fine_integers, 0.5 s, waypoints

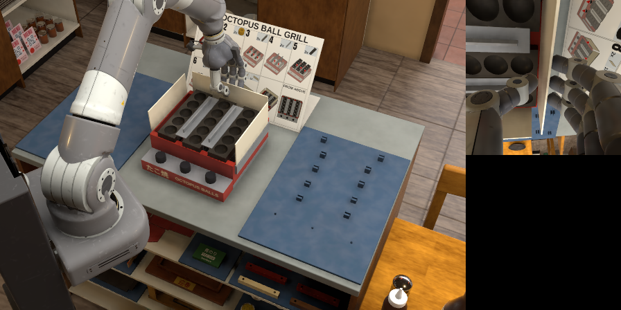R 634 344 1009, 17 -10 -98, 87 48 10, 14, tips 0 -20 176, 30 17 177, 0 17 178, -30 17 178. Base. Camera -112 -831 2146, 38 58 -72, 84 -55 -1
63352,34373,100860,14999,25295,-22,1360,0,-1966,17551,3034,1674,17742,0,1724,17778,-3034,1727,17780,0,0,0

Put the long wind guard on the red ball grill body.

62452,34138,107028,15050,25391,65,5870,0,-4276,17560,3034,4084,17743,0,4079,17778,-3034,4082,17780,1,0,-2
